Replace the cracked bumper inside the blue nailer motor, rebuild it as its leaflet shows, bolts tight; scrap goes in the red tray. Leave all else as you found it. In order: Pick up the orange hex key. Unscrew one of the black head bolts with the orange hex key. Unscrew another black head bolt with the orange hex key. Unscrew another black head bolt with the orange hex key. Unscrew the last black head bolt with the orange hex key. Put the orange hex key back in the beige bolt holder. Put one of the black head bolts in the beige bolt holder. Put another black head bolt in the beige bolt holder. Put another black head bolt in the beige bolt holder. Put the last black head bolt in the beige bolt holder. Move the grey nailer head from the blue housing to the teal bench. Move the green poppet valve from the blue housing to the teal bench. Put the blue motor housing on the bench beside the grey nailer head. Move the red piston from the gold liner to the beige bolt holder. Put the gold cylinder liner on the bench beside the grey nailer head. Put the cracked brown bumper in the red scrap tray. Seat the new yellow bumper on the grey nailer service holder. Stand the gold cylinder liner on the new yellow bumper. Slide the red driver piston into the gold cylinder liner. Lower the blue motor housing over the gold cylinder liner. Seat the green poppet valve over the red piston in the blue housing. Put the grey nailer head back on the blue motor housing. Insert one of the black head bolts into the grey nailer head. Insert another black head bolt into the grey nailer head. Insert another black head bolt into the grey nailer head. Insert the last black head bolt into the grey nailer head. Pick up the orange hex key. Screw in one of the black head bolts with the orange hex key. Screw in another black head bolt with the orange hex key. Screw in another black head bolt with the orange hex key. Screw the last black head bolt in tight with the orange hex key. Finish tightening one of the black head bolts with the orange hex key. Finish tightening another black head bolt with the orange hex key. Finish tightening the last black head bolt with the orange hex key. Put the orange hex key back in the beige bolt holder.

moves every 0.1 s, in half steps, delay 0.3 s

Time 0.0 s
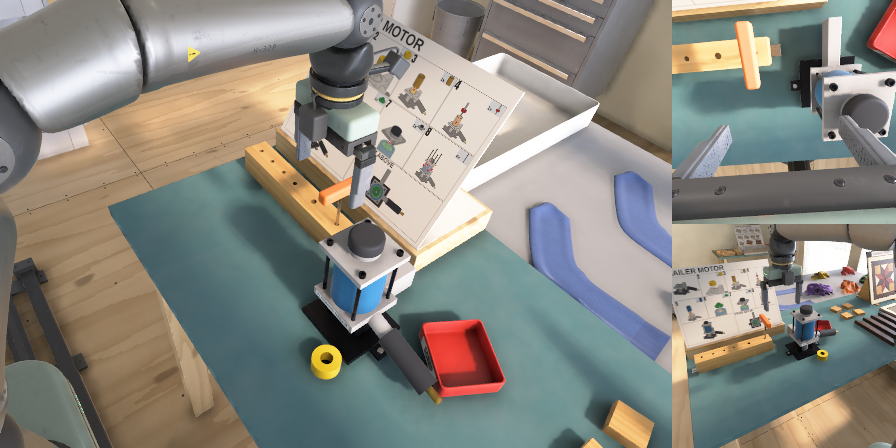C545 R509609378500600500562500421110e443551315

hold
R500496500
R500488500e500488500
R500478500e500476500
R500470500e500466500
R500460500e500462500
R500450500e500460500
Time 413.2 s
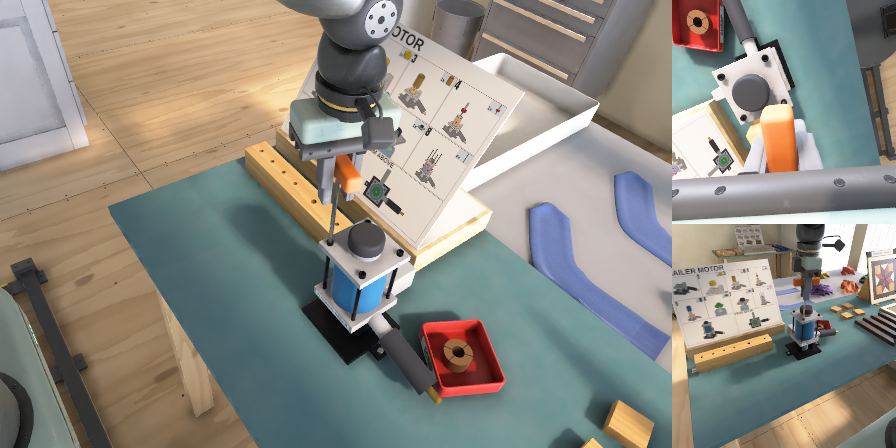C545 R510600359500600500407500464019e440500319

R500480502
R500462500500496500500
R502448498500496500500
R510454498500480500500
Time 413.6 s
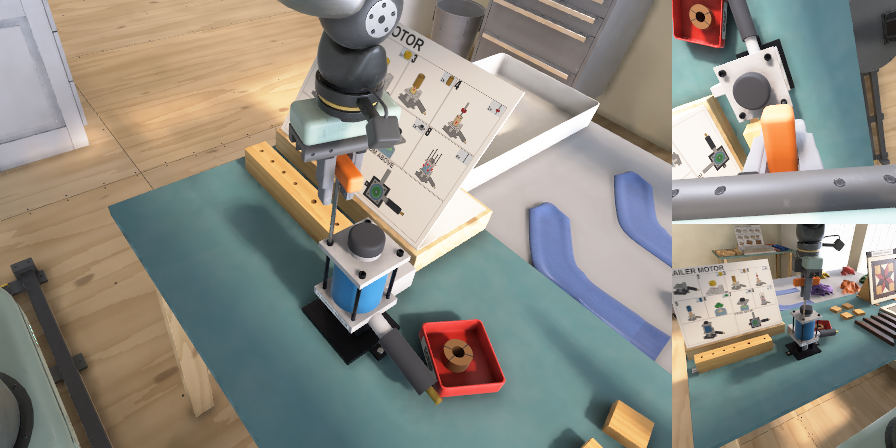C545 R510600359500600500409500458019e440500319

R520474497500456500500
R532492495498432500500
R542500493500410500500
R546504493500400500500
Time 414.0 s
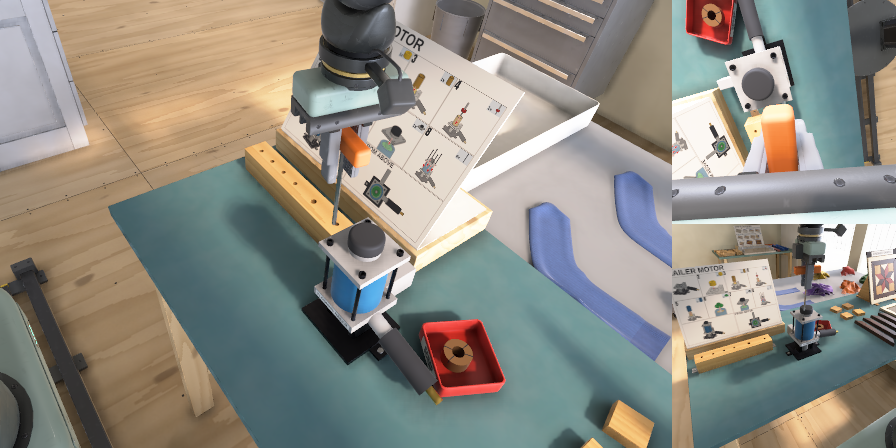C545 R511590359500600500413500451019e439499316

R548506493500396500500
R548506493500394500500
R548506493500396500500
R546506491500396500500
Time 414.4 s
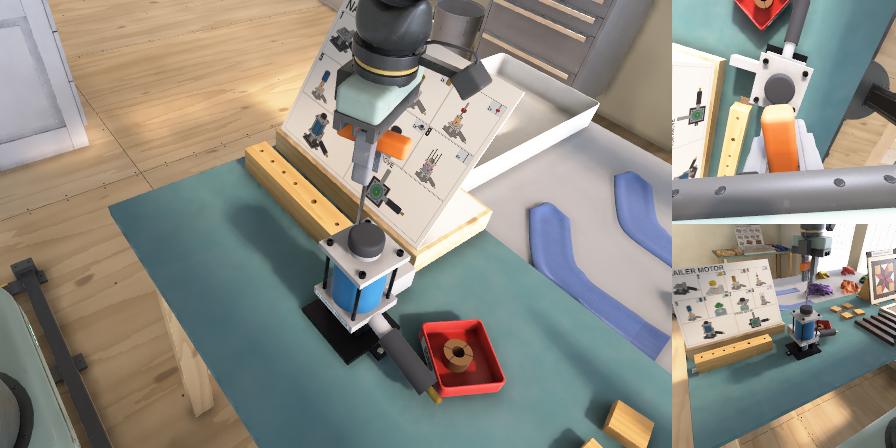C545 R520589358500600500458500409019e445501317

R542508493500394500500
R532518495500400500500
R516528498500406498500
R504528500500426498500
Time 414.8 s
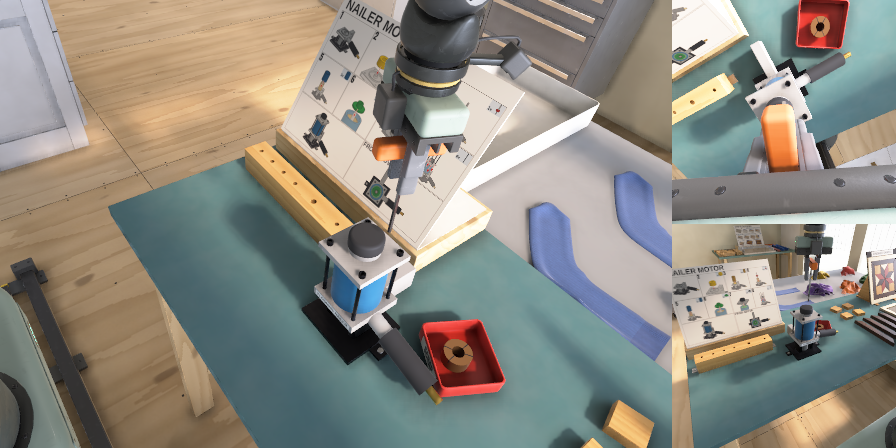C545 R530591356500600500536500407019e453504317

R500520500500450500500
R500512498500474500500
R500504500502490500500
hold
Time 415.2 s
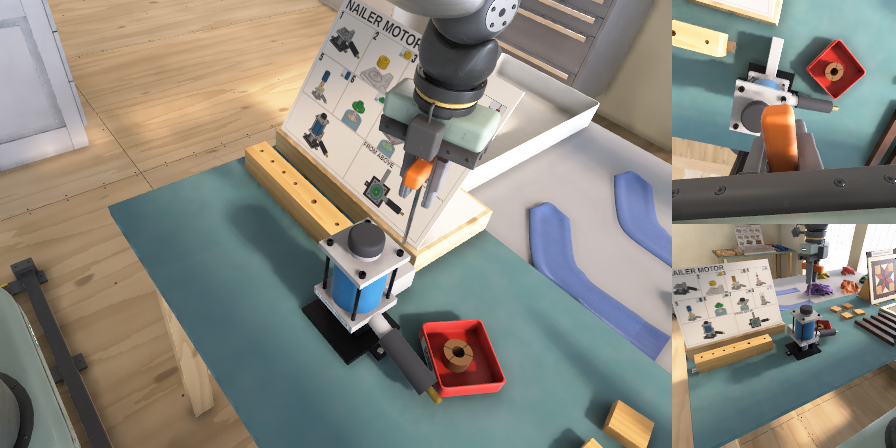C545 R534596356500600500587500450019e459507316

R500500500500500500500
hold
R498504500
R498508498
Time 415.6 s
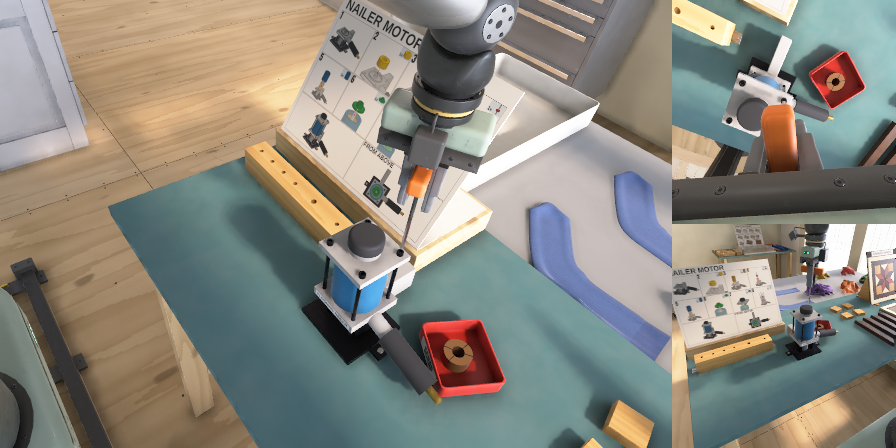C545 R534597356500600500592500461019e460507315

R500512498
R500514498
R500510500
hold
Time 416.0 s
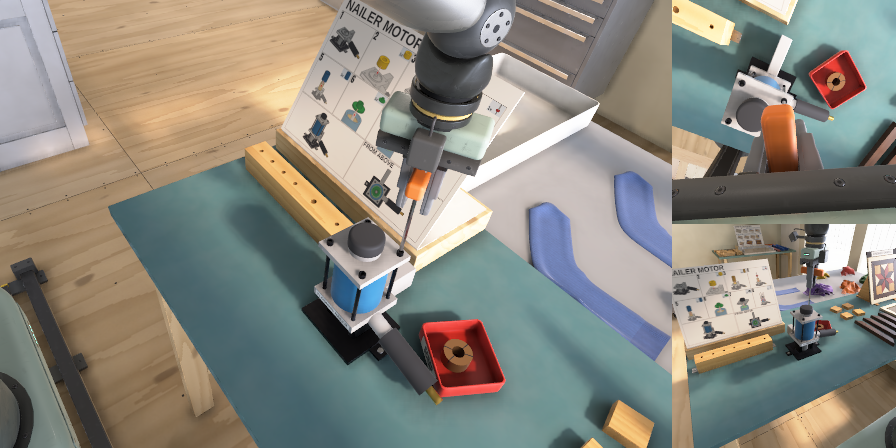C545 R534599356500600500592500461019e460507315

R500502500
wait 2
R500502500500516500500
R500502500500542500500
R500502500500558500500
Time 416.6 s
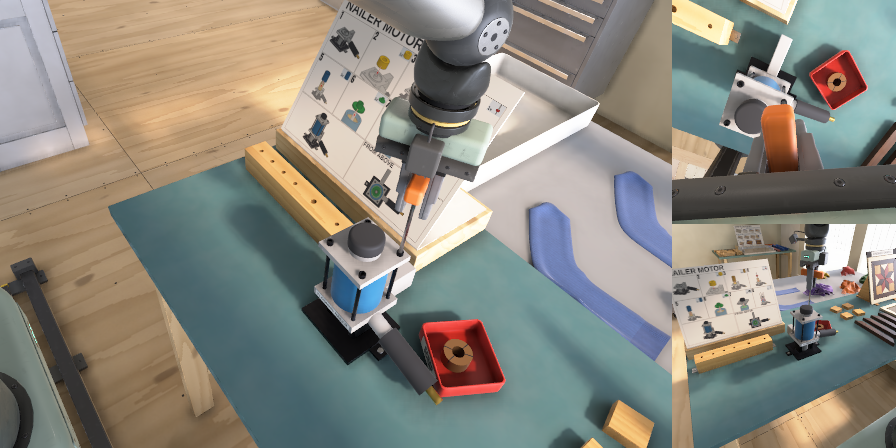C545 R534600355500600500592500461019e460507316

R500502500500564500500
R500502500500566500500
R500502500500566500500
R500502500500566500500
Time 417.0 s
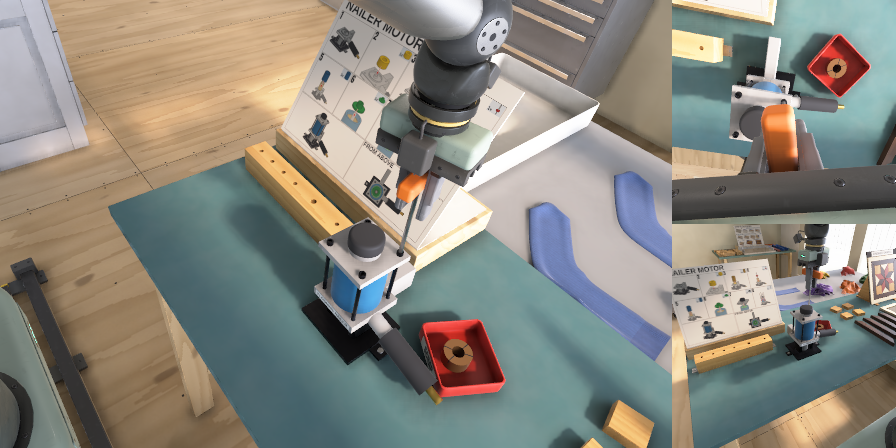C545 R534600356500600500576500435019e459507317

R500502500500566500500
R500502500500556500500
R500502500500540500500
R500502500500530500500
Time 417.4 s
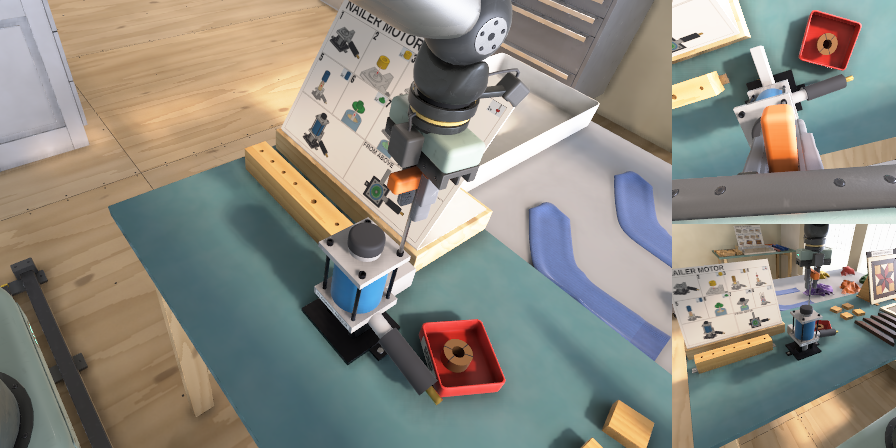C545 R534600356500600500539500408019e458507319

R500502500500528500500
R500502500500528500500
R500502500500528500500
R500502500500528500500
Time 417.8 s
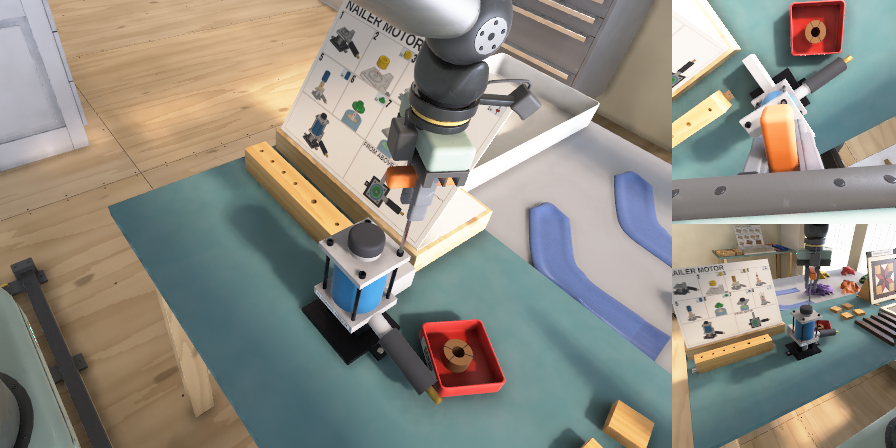C545 R534600356500600500514500401019e458508321

R500500500500498500500
hold
hold
hold
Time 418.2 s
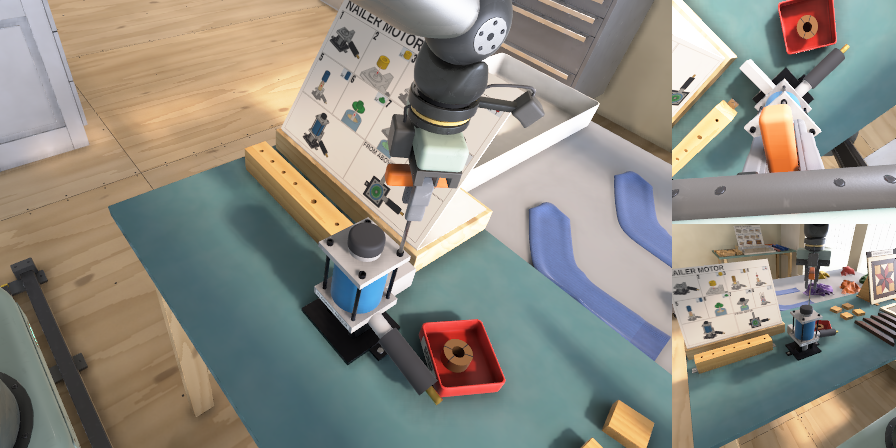C545 R534600356500600500501500400020e457508322

hold
R500500500500492500500
R500498500500484500500
R500488500500486500500
R500476500
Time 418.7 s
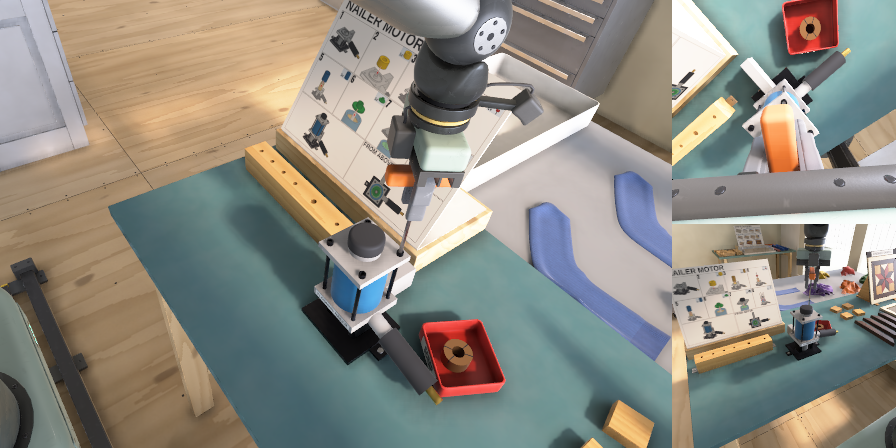C545 R534600356500600500506500400019e457508321

R498464498500496500500
R494458494500492500500
R478468483500474500500
R461486469500454500500
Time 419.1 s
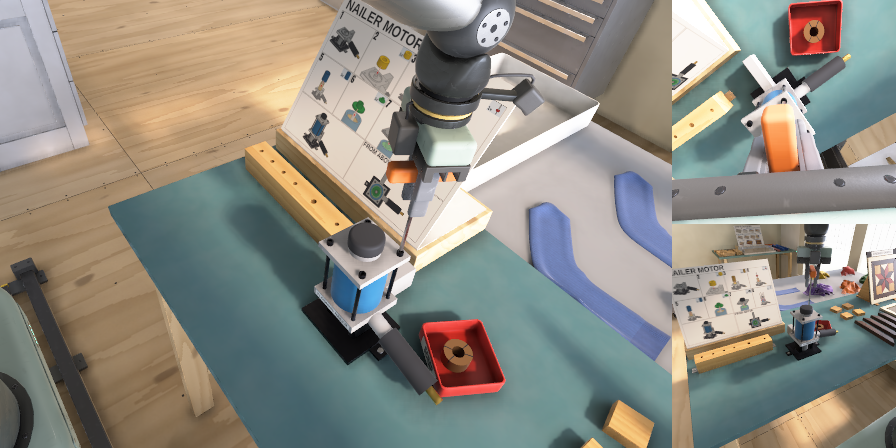C545 R534598356500600500515500401019e457507320

R449496459500442500500
R447500461500438500500
R461512471500444500500
R480526485498452502500
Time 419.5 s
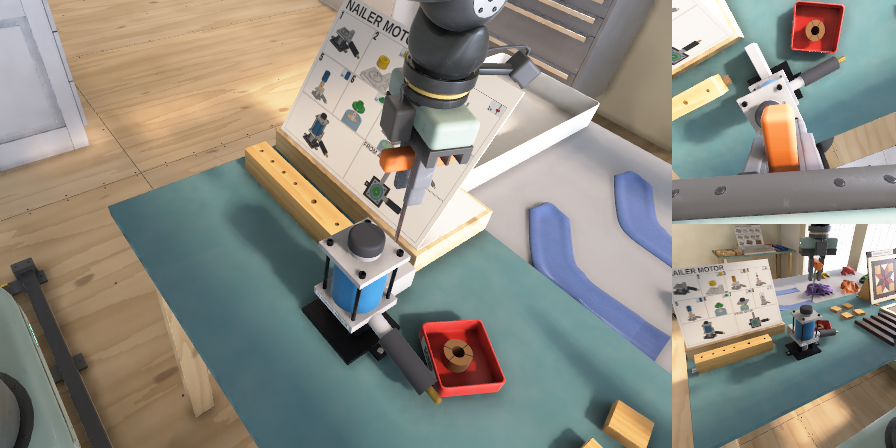C545 R529591352500600500534500406019e452503315

R494530494498464502500
R498524498500474500500
R498512500
R500504500500496500500
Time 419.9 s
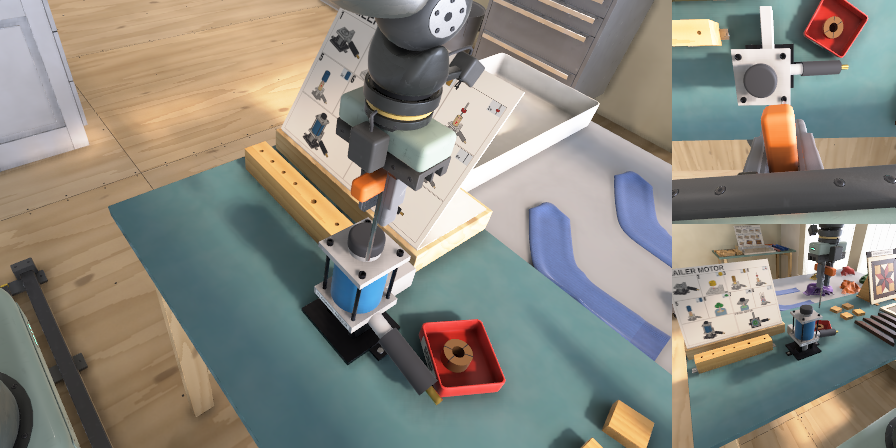C545 R521594345500600500569500428019e446500310

hold
hold
R500506500
R500512500
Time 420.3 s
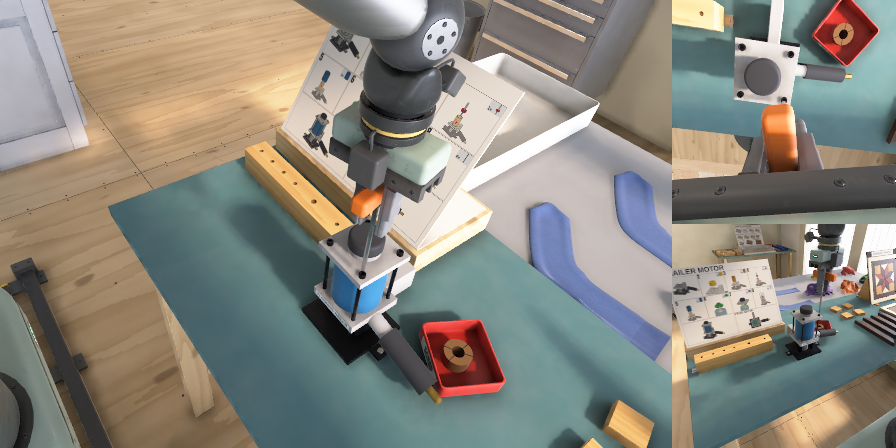C545 R521597345500600500578500437019e447500310

R500514500
R500512500
hold
hold
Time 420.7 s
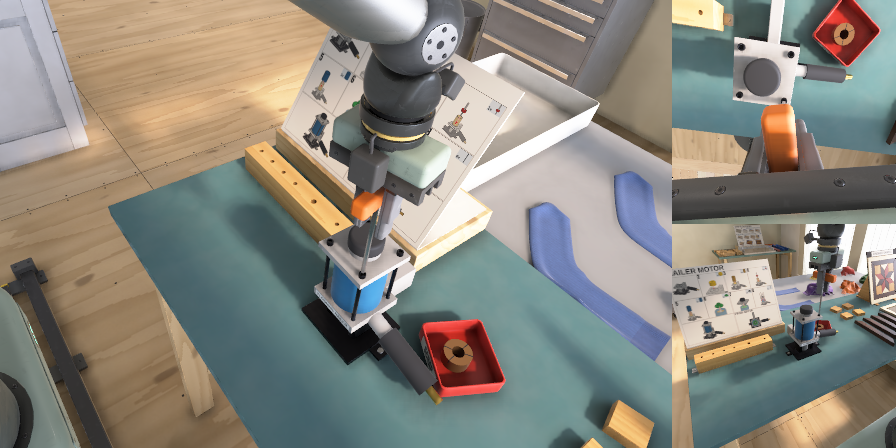C545 R521599345500600500578500437019e448500310

R500502500500526500500
R500502500500554500500
R498502500500562500500
R498502500500562500500
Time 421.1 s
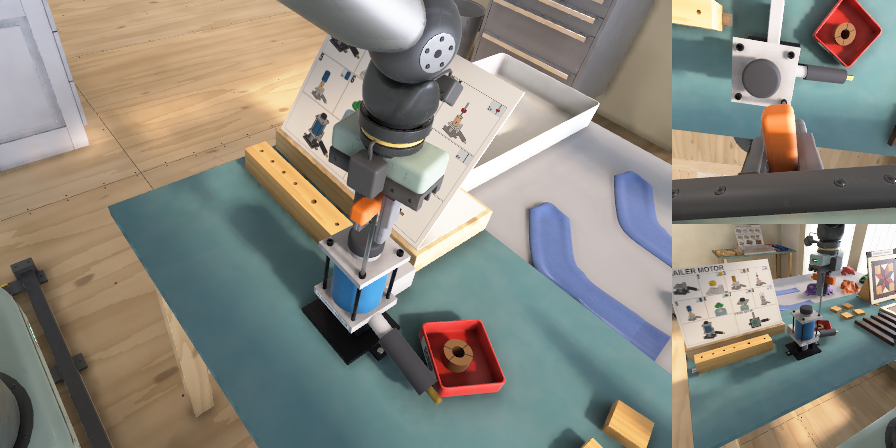C545 R521600345500600500578500437019e448501310

R500502500500564500500
R500502502500564500500
R500502502500566500500
R500502502500566500500
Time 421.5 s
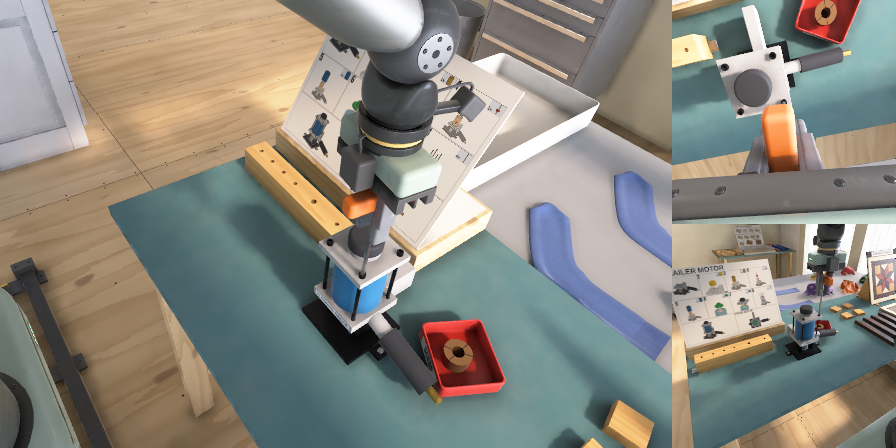C545 R521600345500600500545500411019e447500312

R500502500500566500500
R500502500500564500500
R500502502500550500500
R500502502500536500500
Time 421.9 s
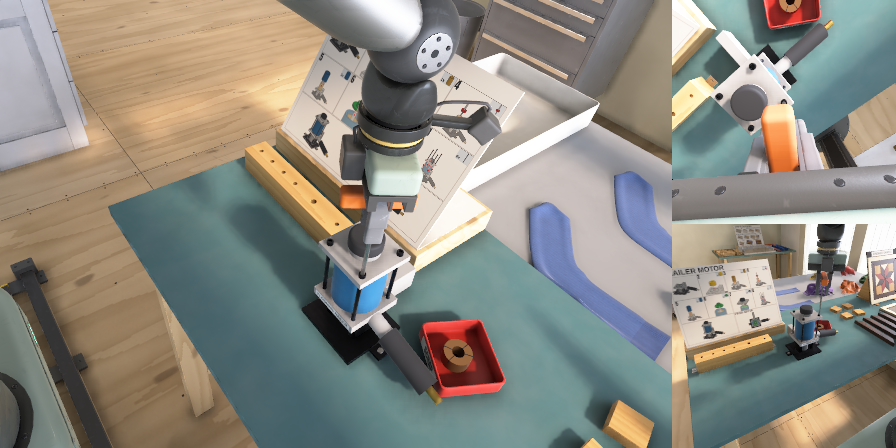C545 R521600345500600500501500400019e447501313

R500502500500530500500
R500502500500528500500
R500502500500526500500
R500502502500528500500
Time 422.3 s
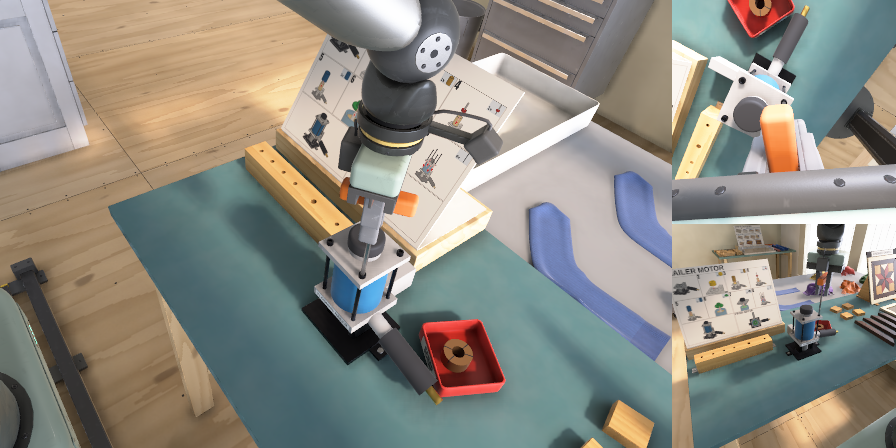C545 R521600346500600500468500405019e446501314

R500502502500528500500
R500502500500528500500
R500502500500528500500
R500502500500528500500
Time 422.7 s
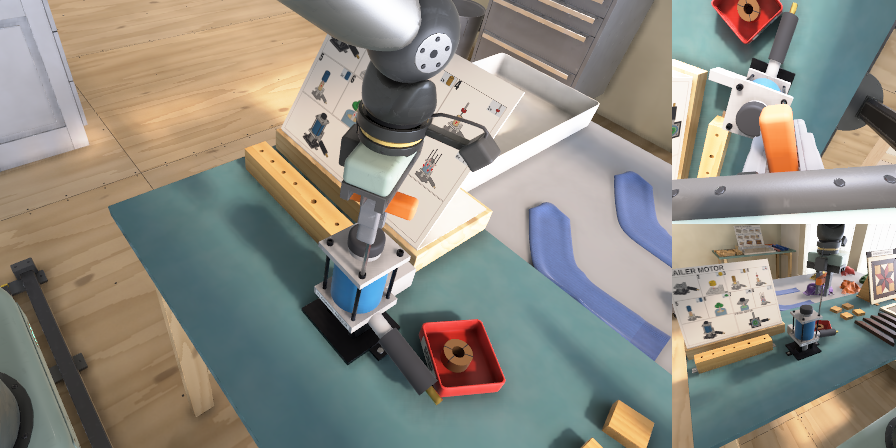C545 R521600346500600500453500412020e446501315

R500500500500496500500
hold
hold
R500500500500506500500
